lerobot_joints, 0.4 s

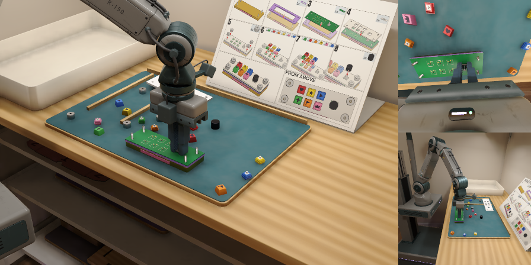R joints 8 24 -33 107 16 54 121, 446 -267 823, -1 0 -100, 17 -98 0, 11. Torso joints 344. Camera -167 -991 1428, 58 63 -52, 73 -68 0
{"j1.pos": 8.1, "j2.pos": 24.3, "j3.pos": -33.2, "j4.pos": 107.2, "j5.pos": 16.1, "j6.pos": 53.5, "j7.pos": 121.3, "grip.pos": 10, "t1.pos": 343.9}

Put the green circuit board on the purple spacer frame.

{"j1.pos": 8.1, "j2.pos": 24.3, "j3.pos": -33.2, "j4.pos": 107.2, "j5.pos": 16.0, "j6.pos": 53.5, "j7.pos": 121.3, "grip.pos": 27, "t1.pos": 343.8}
